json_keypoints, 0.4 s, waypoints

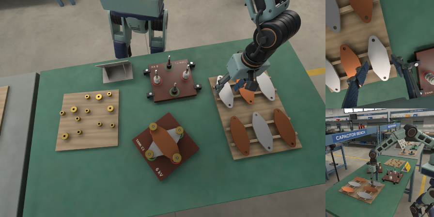R 365 516 55, 1 0 -100, 37 -93 0, 69. Base. Camera 687 334 602, -31 -10 -94, -22 97 -3
{"arm": {"points": [363.8, 516.1, 175.1, 348.1, 557.5, 54.9, 381.4, 474.5, 55.2]}, "base": [0.0, 0.0, 0.000]}

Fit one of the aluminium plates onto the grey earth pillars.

{"arm": {"points": [362.2, 517.8, 160.3, 345.7, 558.2, 39.8, 379.8, 475.4, 40.7]}}
